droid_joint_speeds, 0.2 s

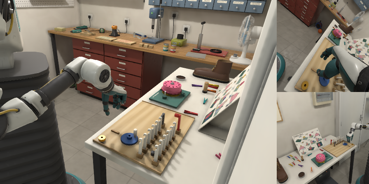R joints -15 40 134 45 -72 -7, 346 -257 115, 0 0 -100, 82 58 0, 44, tips 15 17 124, 24 77 126, 6 76 125, -10 40 66, -21 39 60. Torso joints 459. Base. Camera 111 -899 535, 43 78 -45, 89 -46 5

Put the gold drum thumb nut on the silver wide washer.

[0.02, -0.03, -0.01, -0.01, -0.03, -0.01, 0.54, 0.000, 0.000, 0.000, 0.000, 0.000, 0.000, 0.000, 0.000, 0.000, 0.000, 0.000, 0.000, 0.000, 0.000, 0.000, 0.000, -0.135, -0.078, -0.15]
